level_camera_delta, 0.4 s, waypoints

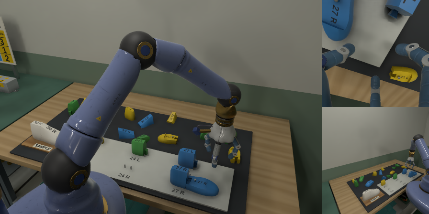R 207 633 697, -2 100 0, 44 1 90, 75, tips 0 -46 146, 39 23 146, -39 23 146. Base. Camera 731, 0 52 85, 100 0 0

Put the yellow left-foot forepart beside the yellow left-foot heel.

R586501596500525499496t500503500i499499500m501499500 B500500500
